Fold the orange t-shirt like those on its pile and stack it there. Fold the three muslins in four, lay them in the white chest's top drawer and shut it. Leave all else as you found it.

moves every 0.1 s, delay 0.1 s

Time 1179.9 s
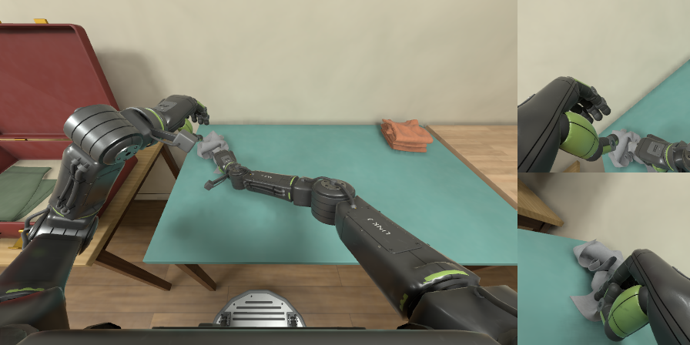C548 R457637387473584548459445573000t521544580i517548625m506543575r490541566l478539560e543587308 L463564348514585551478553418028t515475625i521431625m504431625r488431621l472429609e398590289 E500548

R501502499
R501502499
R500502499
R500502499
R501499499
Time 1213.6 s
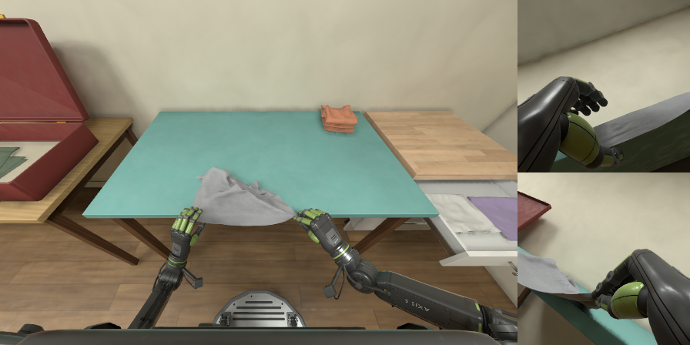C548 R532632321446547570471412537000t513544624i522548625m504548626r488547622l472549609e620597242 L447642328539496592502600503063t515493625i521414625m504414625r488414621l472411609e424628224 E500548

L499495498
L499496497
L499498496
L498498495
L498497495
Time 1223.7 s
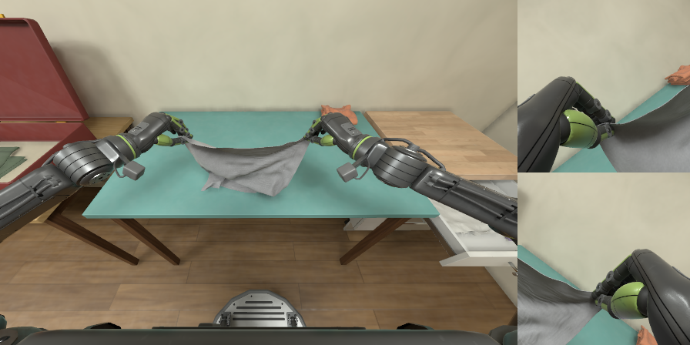C548 R535574353460570559473429565000t513544624i522548625m504548626r488547622l472549609e626569269 L448574354541570558471570435000t514461625i522449626m505449626r487453621l473451610e370572256 E500548

hold
R501494501499500500500 L500493500499500500500
R501488503498499500500 L500487502498499500500
R501482504497499500500 L500482504498499500500
R502478504496500499500e499482508 L501479504497500501500
R502477504496500499500 L501476503496500501500
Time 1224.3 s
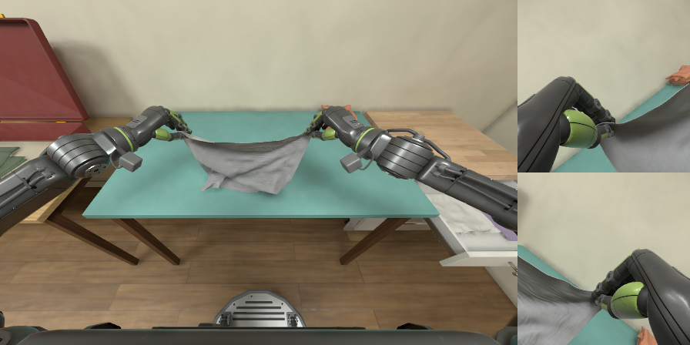C548 R535570355460572557472431567000t513544624i522548625m504548626r488547622l472549609e625566271 L448570355540572557472569433000t514461625i522449626m505449626r487453621l473451610e370571258 E500548

R502477504496499499500 L501476503497500501500
R502477503496499500500 L501476502497499501500
R503476503497500500500 L501476502497499500500
R503476502497500499500 L501476501497500500500
R502476501497500499500 L502477501497500501500
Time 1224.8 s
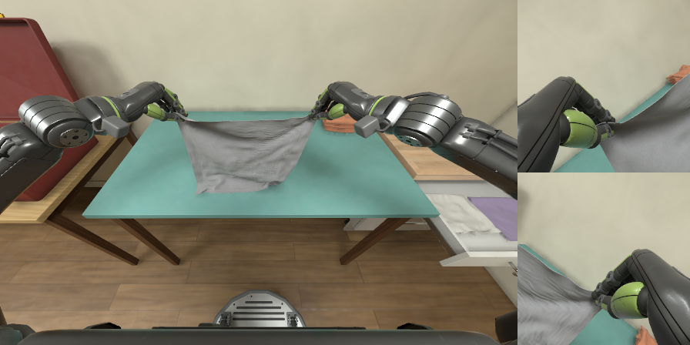C548 R536558357460576551471437572000t513544624i522548625m504548626r488547622l472549609e624558275 L448557357539576552471563428000t514461625i522449626m505449626r487453621l473451610e372568266 E500548

R502477500498500499500 L502477500497500501500
R502477499498500499500 L502477500498500501500
R503476499497500499500 L501476499498500501500
R503477498 L501476498498500501500
R503477498498500499500 L502476498498500501500
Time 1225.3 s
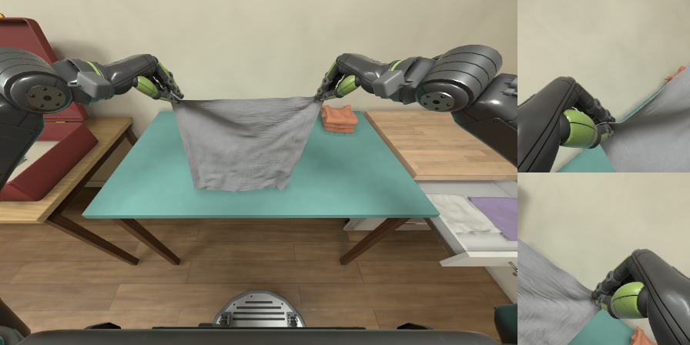C548 R537545357462580547469442575000t513544624i522548625m504548626r488547622l472549609e623552278 L449545357538580547470559425000t514461625i522449626m505449626r487453621l473451610e375565275 E500548

R504477497498500499500e496485504 L502477497498500501500
R504476497498500499500 L503477496498500500500
R504477496498500499500 L502478496498499500500
R502482496 L502482497
R502487497 L502487497499500501500
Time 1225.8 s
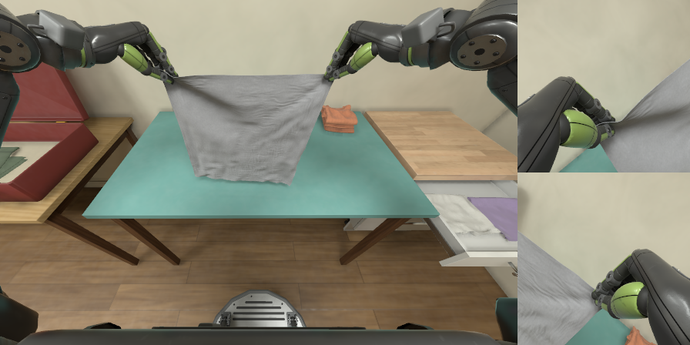C548 R539535356463582544468445577000t513544624i522548625m504548626r488547622l472549609e621546280 L450535356537582545469556423000t514461625i522449626m505449626r487453621l473451610e379559282 E500548

L501493498
R501497499
hold
hold
hold
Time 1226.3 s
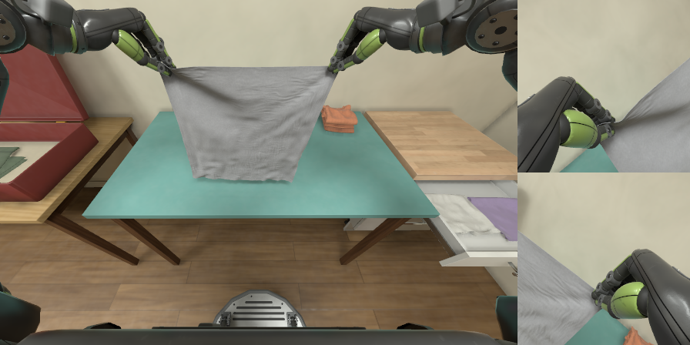C548 R540530356463582543468445578000t513544624i522548625m504548626r488547622l472549609e620544281 L451531355536583543469554422000t514461625i522449626m505449626r487453621l473451610e380557284 E500548

hold
hold
hold
hold
hold
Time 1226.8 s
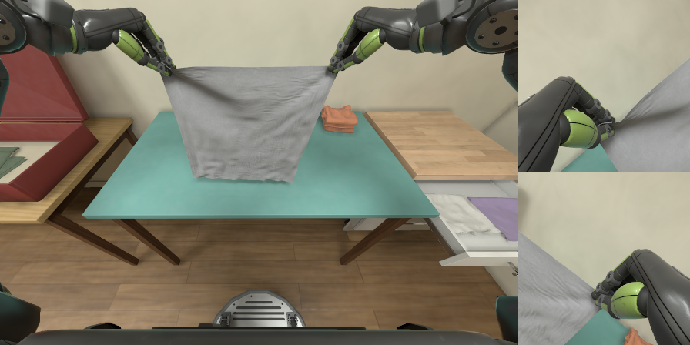C548 R540530356463582543468445577000t513544624i522548625m504548626r488547622l472549609e620544281 L451531355536583543469554422000t514461625i522449626m505449626r487453621l473451610e380557284 E500548

hold
hold
hold
hold
B500501498
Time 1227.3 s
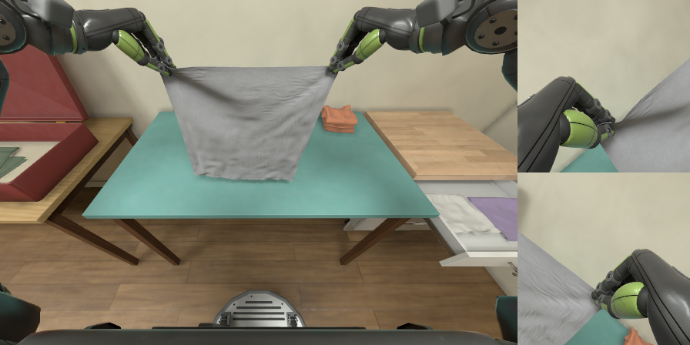C548 R540530356463582543468445577000t513544624i522548625m504548626r488547622l472549609e620544281 L451531355536583543469554422000t514461625i522449626m505449626r487453621l473451610e380557284 E500548

B501503493
B501507485
R499499499499500500500 B502511476
B503514467
B503518460
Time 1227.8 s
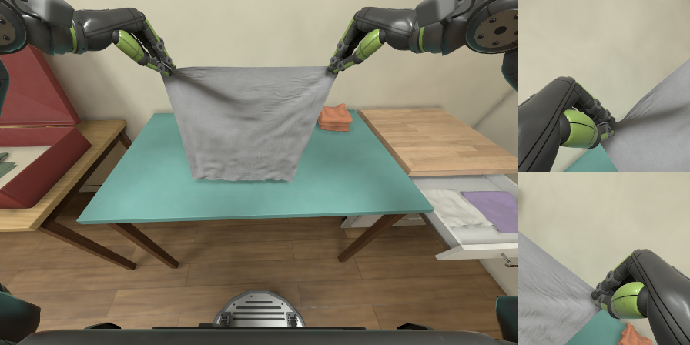C548 R540531356463583543468446578000t513544624i522548625m504548626r488547622l472549609e620544281 L451530355536583544469554422000t514461625i522449626m505449626r487453621l473451610e380557284 E500548

B504521453
B505523446
B505526439
B506529434
B507531429
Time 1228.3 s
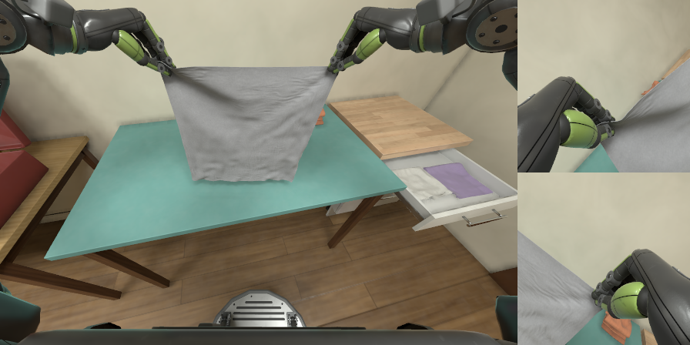C548 R540530356463583542468446578000t513544624i522548625m504548626r488547622l472549609e620544281 L451531356536583543469554422000t514461625i522449626m505449626r487453621l473451610e380557284 E500548

B507532425
B507533423
B508534421
B508535420
B508535420
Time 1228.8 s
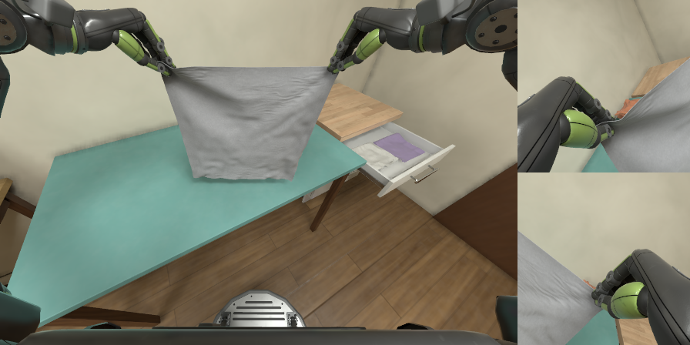C548 R540530356463583542468446578000t513544624i522548625m504548626r488547622l472549609e620544281 L451530356536583543469554422000t514460625i522449626m505449626r487453621l473451610e380557284 E500548

B508535420
B508534421
B508532424
B507531428
B506529432
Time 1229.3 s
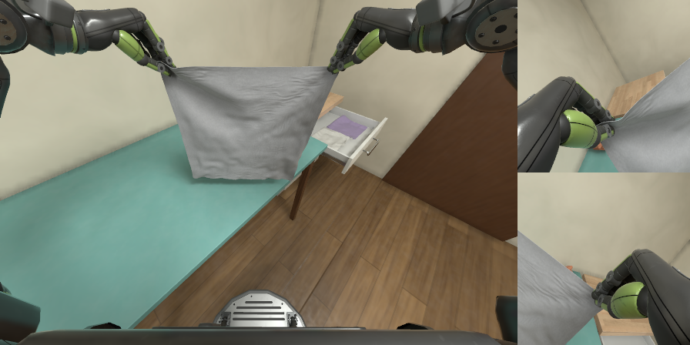C548 R540530356463583542468446578000t513544624i522548625m504548626r488547622l472549609e621544281 L451531356536583543469554422000t514460625i522449626m505449626r487453621l473451610e381557284 E500548

B506527438
B505525443
B504522450
B504518458
B503515465
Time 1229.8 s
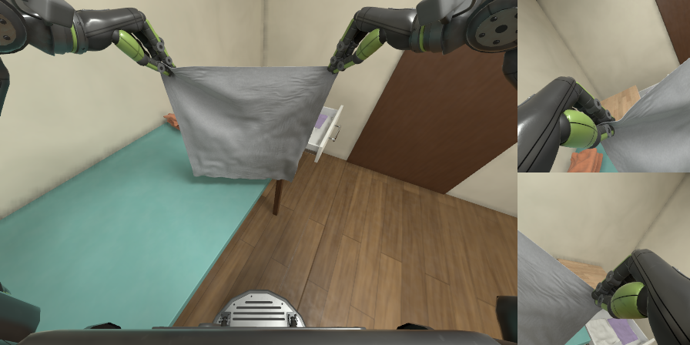C548 R540530356463583542468446578000t513544624i522548625m504548626r488547622l472549609e621544281 L451531355536583543469554422000t514460625i522449626m505449626r487453621l473451610e381557284 E500548

B502512473
B501508481
B501505489
L501498498
hold
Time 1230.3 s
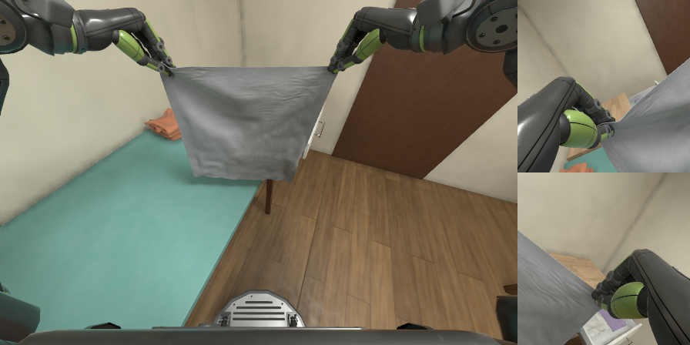C548 R540530356463583542468446578000t513544624i522548625m504548626r488547622l472549609e621544281 L451531355536583543469554422000t514460625i522449626m505449626r487453621l473451610e381557284 E500548

hold
hold
hold
hold
hold
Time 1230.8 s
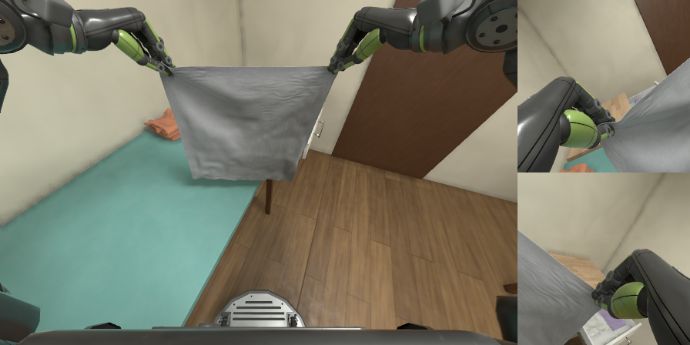C548 R540530356463583542468446578000t513544624i522548625m504548626r488547622l472549609e620544281 L451530355536583543469554422000t514460625i522449626m505449626r487453621l473451610e380557284 E500548

hold
hold
hold
hold
hold
hold
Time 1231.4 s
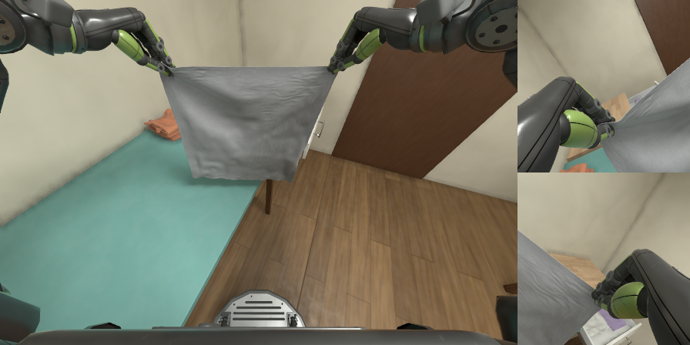C548 R540530356463583542468446578000t513544624i522548625m504548626r488547622l472549609e620544281 L451530355536583543469554422000t514460625i522449626m505449626r487453621l473451610e380557284 E500548

hold
R496499495 L496499498
R492500492500501500500 L492500498
R487500488500502500500 L487501498
R484501486500502500500 L484501498500499500500
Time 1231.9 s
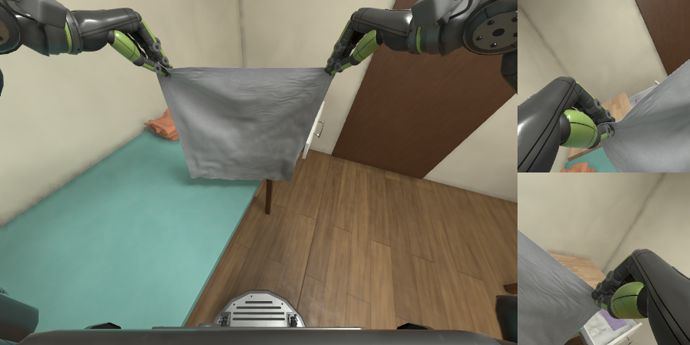C548 R537531354464583543469446578000t513544624i522548625m504548626r488547622l472549609e620544281 L448531355536583543469554422000t514460625i522449626m505449626r487453621l473451610e379557283 E500548

R483501485500502500500 L484501498
R484501485500502500500 L484501498
R484500486500502500500 L485501499
R484500486 L485500499500499500500
R483501485500502500500 L485501498
